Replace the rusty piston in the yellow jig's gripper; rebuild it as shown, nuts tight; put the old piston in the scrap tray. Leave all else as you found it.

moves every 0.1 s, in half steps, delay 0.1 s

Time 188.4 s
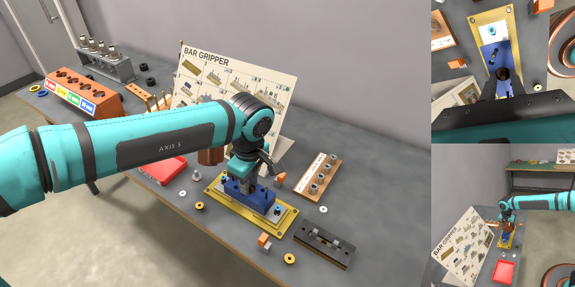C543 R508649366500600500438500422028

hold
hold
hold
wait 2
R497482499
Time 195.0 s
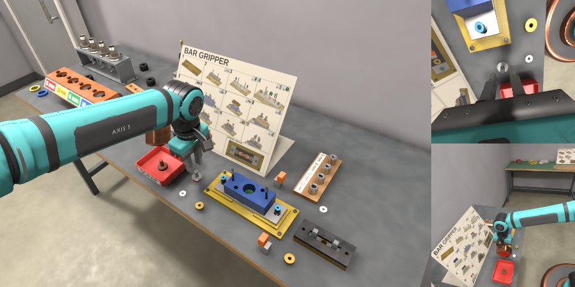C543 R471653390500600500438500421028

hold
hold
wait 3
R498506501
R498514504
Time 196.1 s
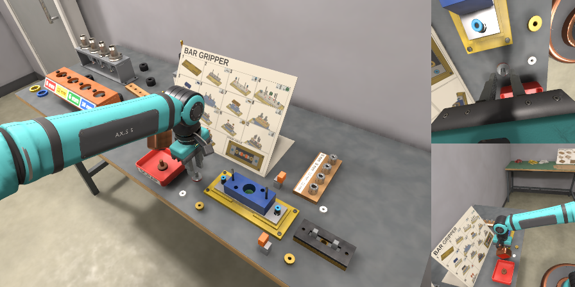C543 R471658391500600500438500421028

hold
hold
hold
R497498499500500500472
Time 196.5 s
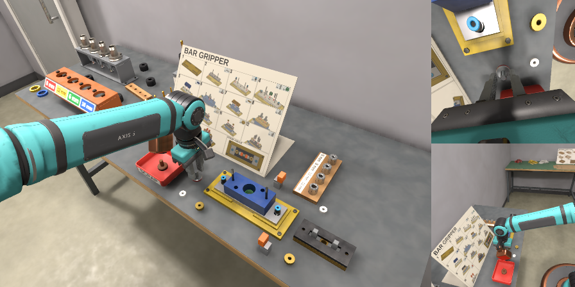C543 R471661391500600500438500421028

hold
hold
R499498498
hold
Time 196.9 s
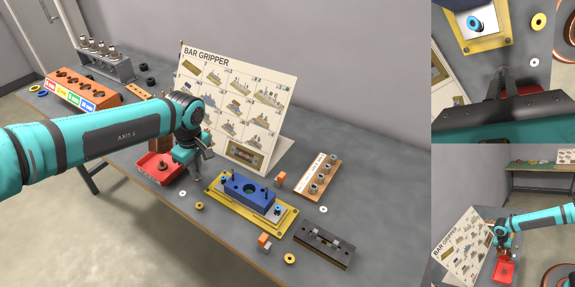C543 R471661391500600500438500421011

hold
R499484498
R499466498
R504432495
R509406492
R523388484
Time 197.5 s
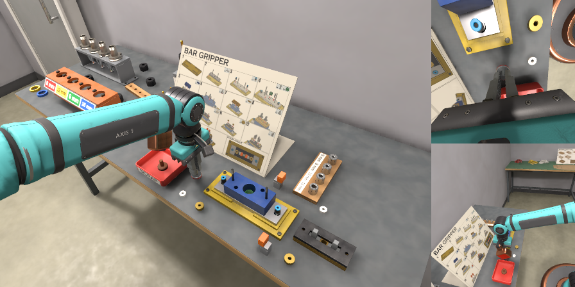C543 R471656391500600500438500421011

R534384475
R555392463
R571406451
R586430442
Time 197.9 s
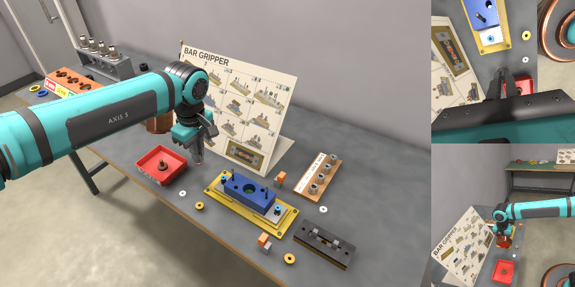C543 R476638387500600500438500421011

R596452434
R602474430499502498500
R604494429
R596524434
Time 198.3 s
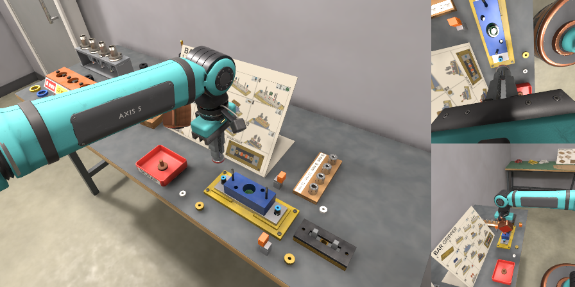C543 R492628377499600501438500421011

R581548445
R555564460
R532566476
R513554487
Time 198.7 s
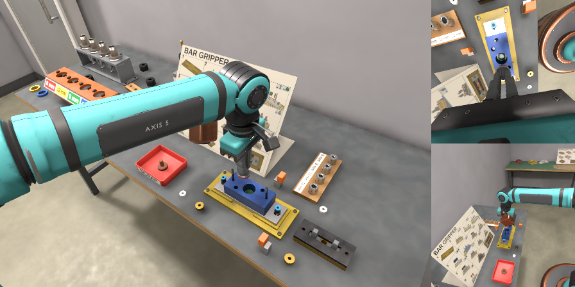C543 R506634367500600500438500422011

R504538495
R501520497
hold
R497500499
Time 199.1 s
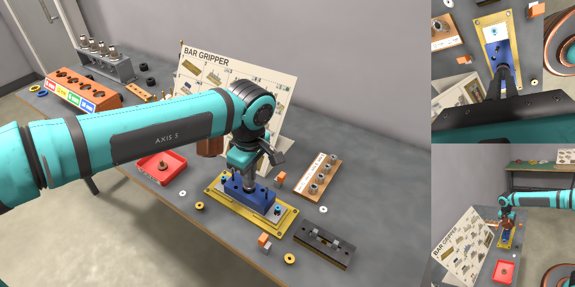C543 R508642366500600500438500422011

hold
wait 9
R496502498
R496510498
R496516498
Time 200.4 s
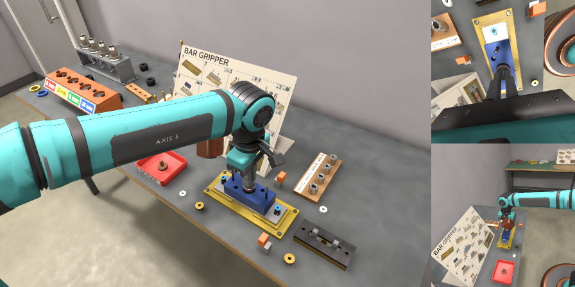C543 R508643366500600500438500422011

R497518499
R497520499
R497520499
R497518499
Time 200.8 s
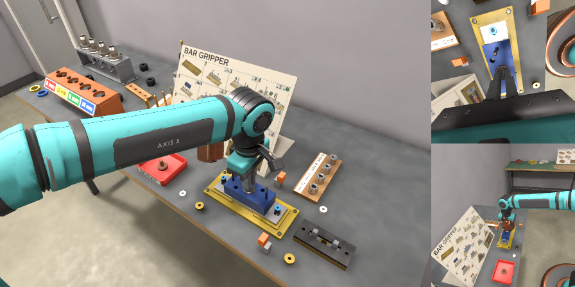C543 R508647366500600500438500422011

R497514499
hold
hold
hold
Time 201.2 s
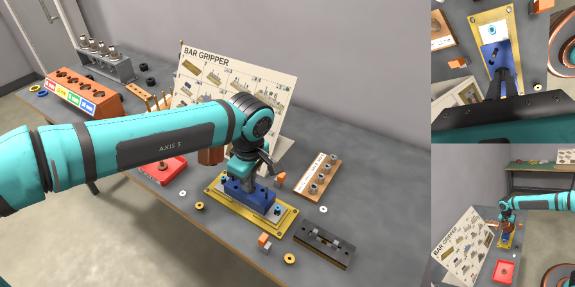C543 R508649366500600500438500422011

R497500499500500500517
hold
hold
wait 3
R499482498
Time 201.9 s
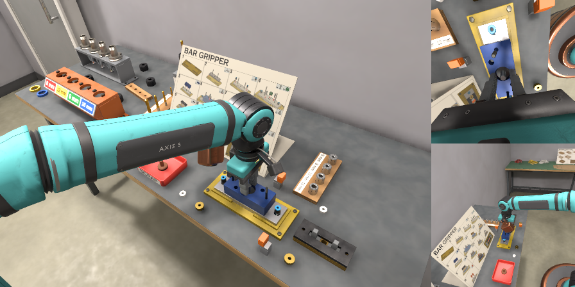C543 R508649366500600500438500422028

R501466497
R510456489
R524458478500500500540
R551472456500500500540
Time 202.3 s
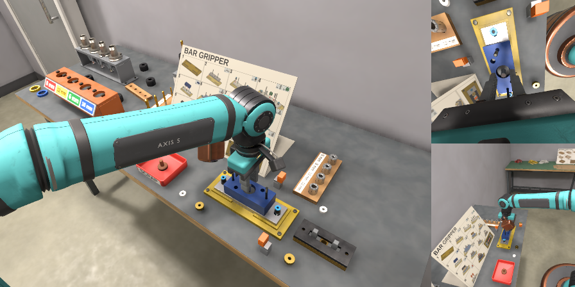C543 R509645365500600500438500422028

R574484437500500500534
R593494421
R603498415
R607498413
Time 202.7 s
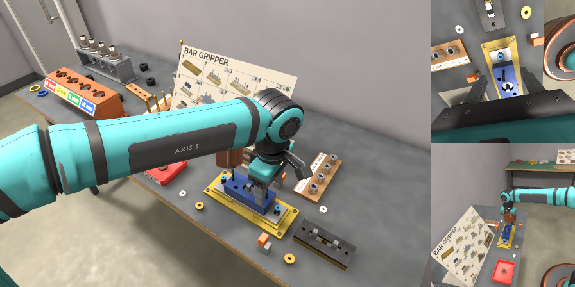C543 R522642355500600500438500422072

R607498413
R603500415
R596508419
R575524434
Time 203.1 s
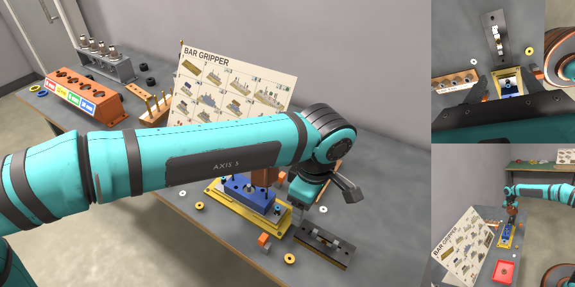C543 R540642341499600501438500422072

R554540454
R529542474
R513536487
hold
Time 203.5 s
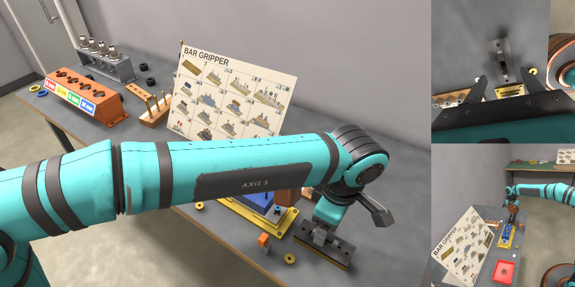C543 R549649334500600500438500422072

hold
hold
R497498499
hold
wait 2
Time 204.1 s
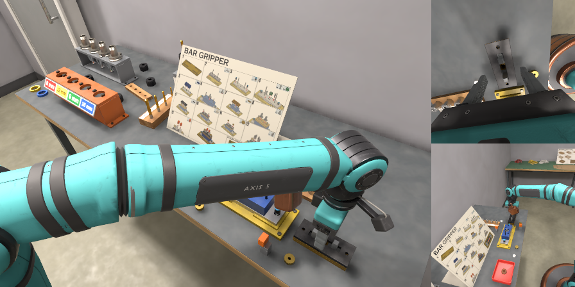C543 R549651333500600500438500422072

R499514498
R499534498
R499558498
R496568498
R497562499
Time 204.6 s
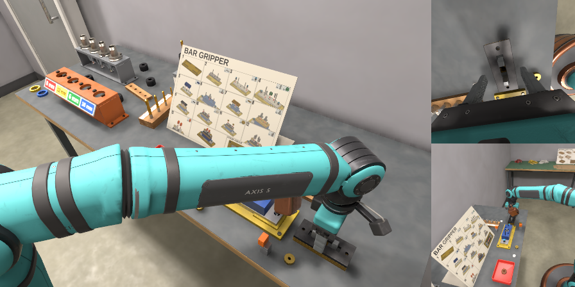C543 R550656333500600500438500422072

R497544499
R497522499
hold
hold
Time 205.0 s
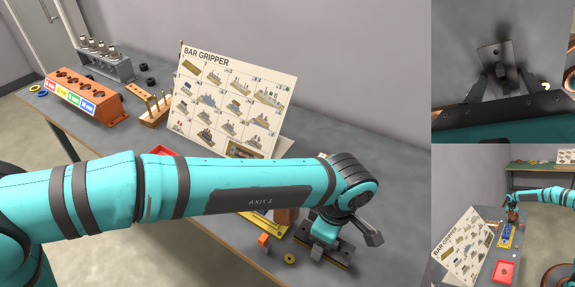C543 R549665333500600500438500422072

hold
R497498499502500499460
R497498499500500500460
R497498499500500500460
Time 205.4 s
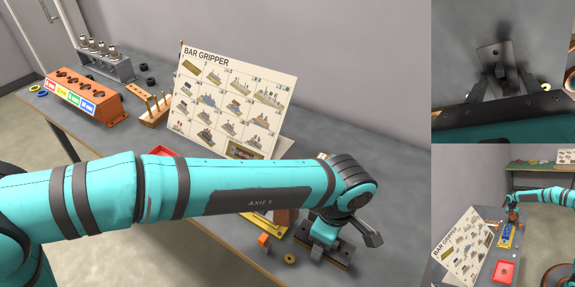C543 R549665333500600500438500422058

R499498498500500500490
R499498498500500500490
R499498498500500500490
hold
hold
R497498499
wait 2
R497480499
R496460500
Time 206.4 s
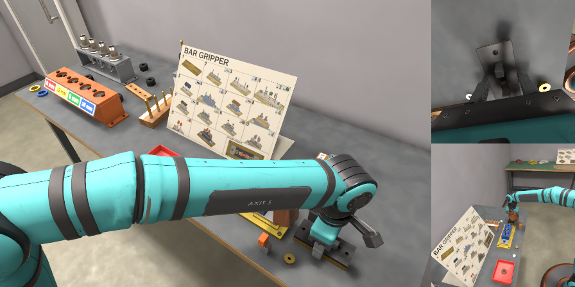C543 R549665333500600500438500422056

R491422505
R481392511
R466376525
R446380539
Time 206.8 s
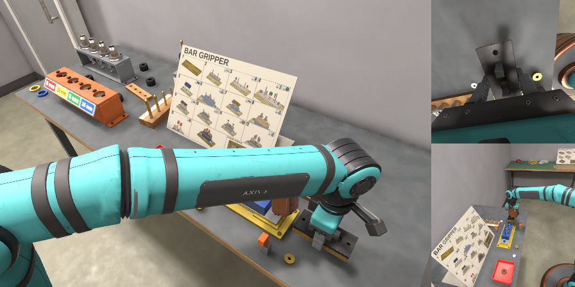C543 R548653334500600500438500422056

R426398556
R409424570
R398450579
R391472583
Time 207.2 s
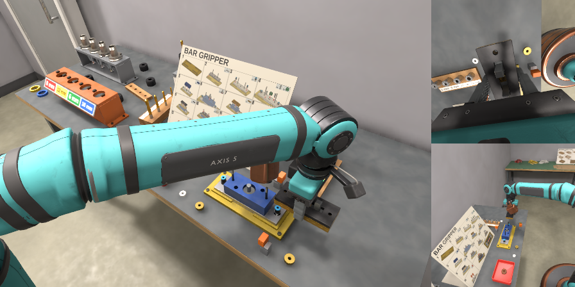C543 R536638344500600500437500422056

R390484584
R393492582
R406494572
R420496561
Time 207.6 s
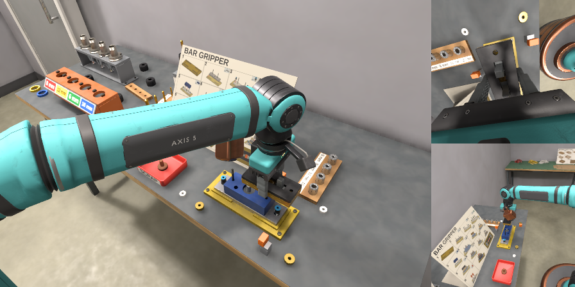C543 R518636358501600500437500422056

R442496544
R459496529
hold
hold
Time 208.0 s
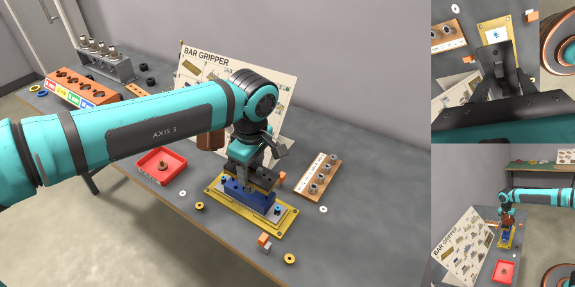C543 R509636365500600500438500422056

hold
hold
R497494499
hold
hold
R497494499
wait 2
R498500501
R498506501
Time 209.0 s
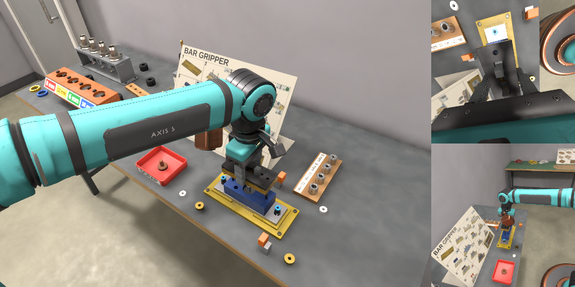C543 R508636366500600500438500422056

R498510501
R497512499
R497510499
R497506499
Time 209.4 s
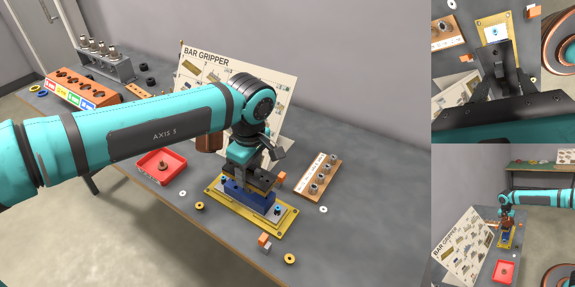C543 R508639366500600500438500422056

R497502499
hold
hold
hold
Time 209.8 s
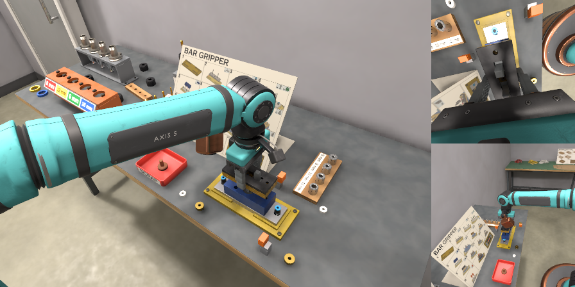C543 R508640366500600500438500422056

R497502499
R497512499
R497522499
R499528498
R499528498
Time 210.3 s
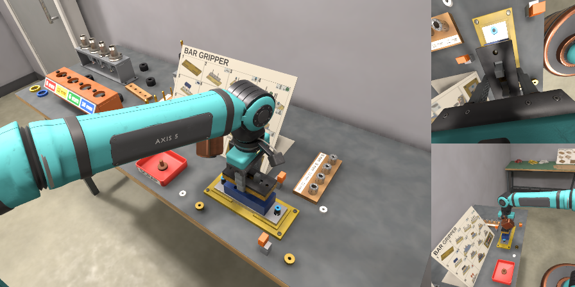C543 R508643366500600500438500422056

R499526498
R496520498
R497516499
R497506499
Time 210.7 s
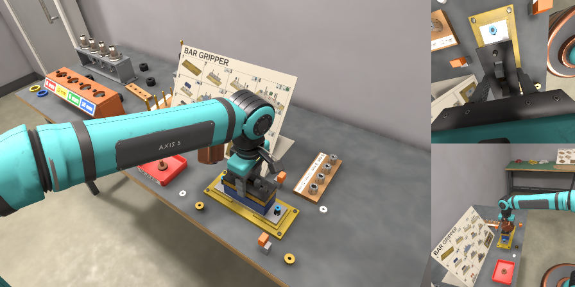C543 R508648366500600500438500422056

R497500499
hold
hold
R497500499500500500516
hold
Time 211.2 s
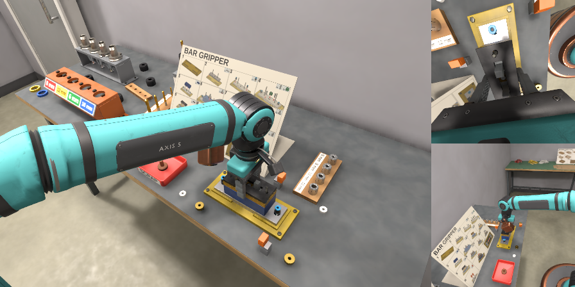C543 R508649366500600500438500422056

hold
hold
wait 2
R499482498
R499462498
